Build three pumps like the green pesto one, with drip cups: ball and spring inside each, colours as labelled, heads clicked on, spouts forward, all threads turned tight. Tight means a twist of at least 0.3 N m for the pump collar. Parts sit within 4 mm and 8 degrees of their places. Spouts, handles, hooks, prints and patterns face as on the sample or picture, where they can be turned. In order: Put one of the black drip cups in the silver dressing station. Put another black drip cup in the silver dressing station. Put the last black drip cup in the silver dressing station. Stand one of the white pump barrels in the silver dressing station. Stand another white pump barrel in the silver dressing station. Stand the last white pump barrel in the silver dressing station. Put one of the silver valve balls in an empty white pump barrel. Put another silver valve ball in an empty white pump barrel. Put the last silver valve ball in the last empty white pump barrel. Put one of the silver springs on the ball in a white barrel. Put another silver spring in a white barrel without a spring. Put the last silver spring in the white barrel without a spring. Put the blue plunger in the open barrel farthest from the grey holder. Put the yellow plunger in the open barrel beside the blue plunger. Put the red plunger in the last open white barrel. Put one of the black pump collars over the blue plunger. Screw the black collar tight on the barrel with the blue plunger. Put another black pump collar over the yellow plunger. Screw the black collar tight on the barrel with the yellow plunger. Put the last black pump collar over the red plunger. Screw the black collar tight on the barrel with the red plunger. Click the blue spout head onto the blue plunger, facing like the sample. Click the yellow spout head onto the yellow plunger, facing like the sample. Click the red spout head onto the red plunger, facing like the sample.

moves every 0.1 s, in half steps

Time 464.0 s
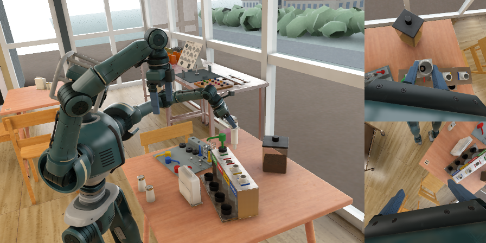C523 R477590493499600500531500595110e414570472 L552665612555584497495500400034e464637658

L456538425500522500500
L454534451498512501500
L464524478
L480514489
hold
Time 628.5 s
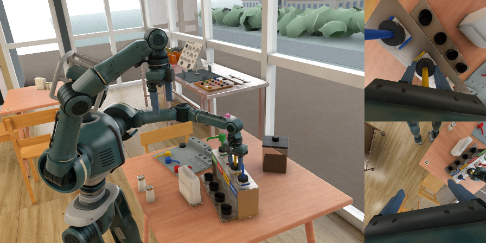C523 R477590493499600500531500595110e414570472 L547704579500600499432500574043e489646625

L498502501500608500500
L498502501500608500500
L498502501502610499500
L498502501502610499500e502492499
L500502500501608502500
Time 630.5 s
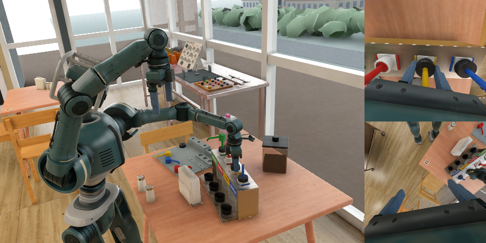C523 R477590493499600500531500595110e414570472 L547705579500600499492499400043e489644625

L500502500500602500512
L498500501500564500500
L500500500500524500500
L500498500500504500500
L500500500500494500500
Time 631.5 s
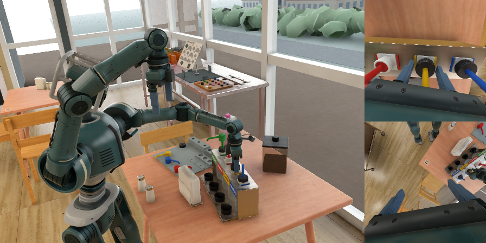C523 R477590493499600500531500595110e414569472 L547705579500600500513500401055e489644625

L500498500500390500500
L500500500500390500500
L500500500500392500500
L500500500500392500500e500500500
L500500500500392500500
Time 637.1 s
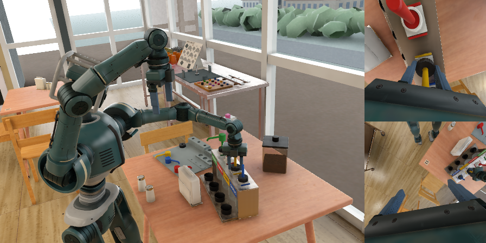C523 R477590493499600500531500595110e414569472 L547705578500600499594500465043e489645625

L498500501500608500500
L500500500500608500500
L500500500500610500500e500496500
L500500500500610500500
L500500500500608500500
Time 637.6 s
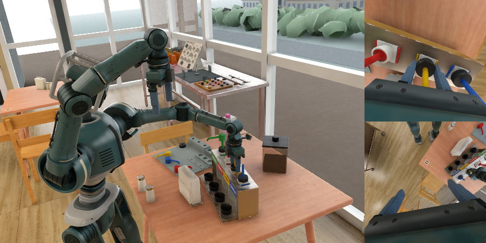C523 R477590493499600500531500595110e414569471 L547705579500600500522499402043e489645625

L500500500500608500500
L500500500500610500500e499494502
L500500500500602500500
L500500500500566500500
L500500500500526500497
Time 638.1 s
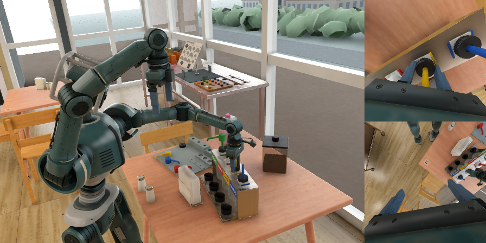C523 R477590493499600500531500595110e414570472 L547706579500600499448500415045e489644625

hold
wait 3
L500500500500502500511
hold
hold
hold
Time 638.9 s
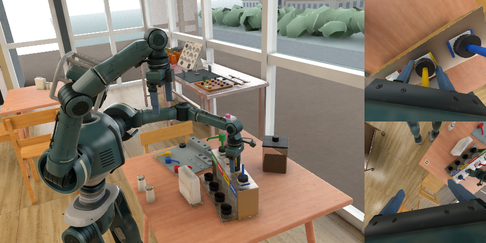C523 R477590493499600500531500595110e414570472 L547706579500600500447500415055e489644625

L500500500500476500500
L500500500500432500500
L500500500500400500500e500498500
L500500500500388500500
L500500500500412500500
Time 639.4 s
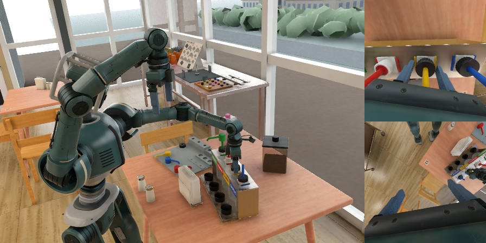C523 R477590493499600500531500595110e414570472 L547706579500600500506500400055e489644625

L500500500500456500500
L500500500500488500500
hold
L500500500500500500484
hold
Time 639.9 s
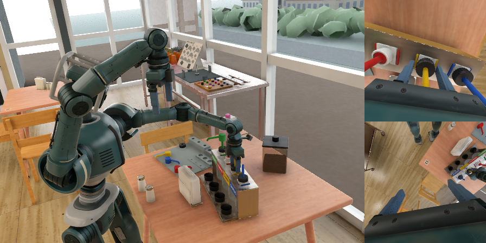C523 R477590493499600500531500595110e414570472 L547706579500600500526500403050e489645625

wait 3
L500500500500500500495
hold
hold
L500500500500518500500
L500500500500532500500
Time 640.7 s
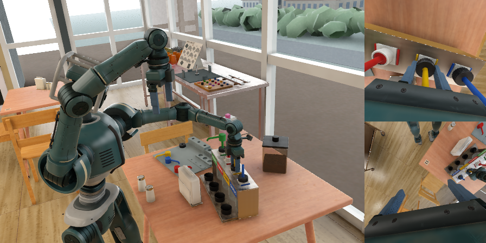C523 R477590493499600500531500595110e414570472 L547706579500600500522500402042e489645625

L500500500500526500500
hold
hold
L498500501500504500512
hold
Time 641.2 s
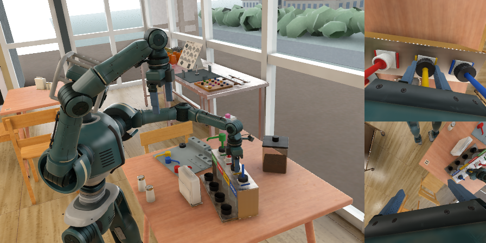C523 R477590493499600500531500595110e414570472 L547706579500600500512500401044e489645625

hold
hold
L502498499
L502482499
L500462500500500500508
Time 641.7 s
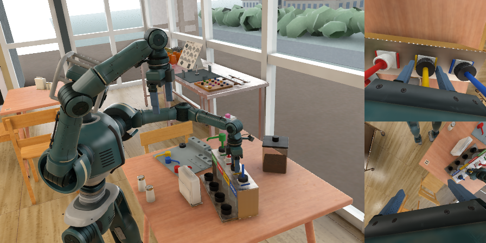C523 R477590493499600500531500595110e414570472 L547704579500600500510500401054e489645625

L498432507500496500500e499466509
L494408514500492500500e495458518
L487398531501484498500e487458531
L478406551501476498500e477466547
L470424572501472498500e465472563
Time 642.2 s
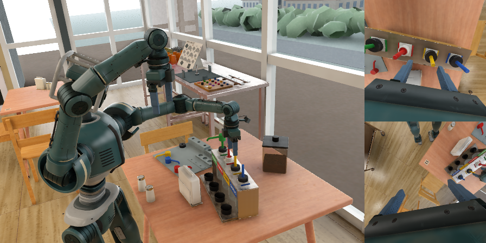C523 R477590493499600500531500595110e414569471 L545682585502600500522500402062e486635632

L464442586501470498500e458480569
L458458596501470498500
L455472599501470498500
L454486602501470498500
L454496604503470497500
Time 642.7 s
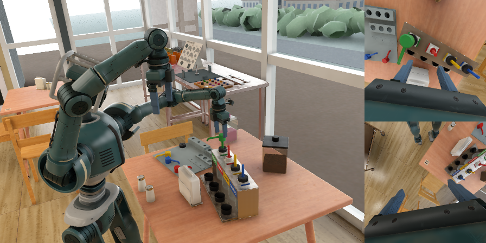C523 R477590493499600500531500595110e414569471 L534672610505600502547499412062e472633651

L454504604503470497500
L454510604501470498500
L454516604501470498500
L454520602504470499500
L454524602504470499500
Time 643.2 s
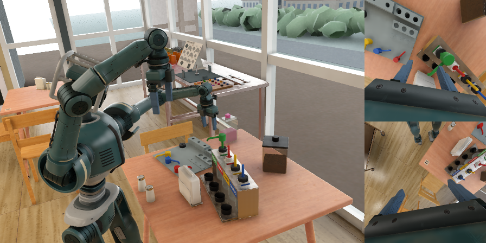C523 R477590493499600500531500595110e414569471 L521675637506600505570499428062e452636666

L456528601503470497500
L455532599503470497500
L455534599504470499500e434510522
L457538599502470499500e439512519
Re503504503 L456540597502470499500e441512512
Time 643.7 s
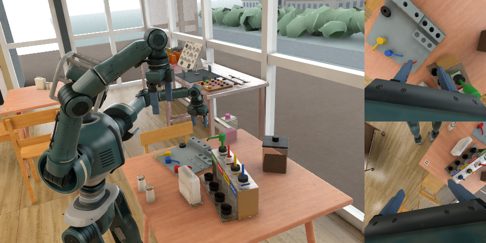C523 R477590493499600500531500595110e414570472 L509683664506599509587499450062e433639673

L456542597504472499500
L458546596504470499500
L458550594504470499500
L457552593504470499500
Re500498500 L458554590504470499500e473506502
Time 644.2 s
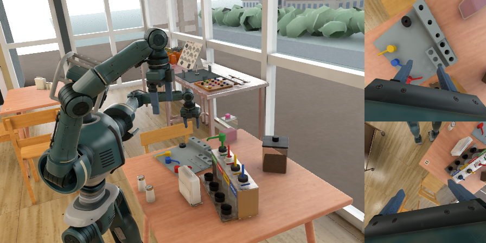C523 R477590493499600500531500595110e414570472 L498696689504599514597500476062e421639675

L460556589504470499500
L462560587504470499500
L459564586504470501500
L462570583504470501500
L465576578504472501500
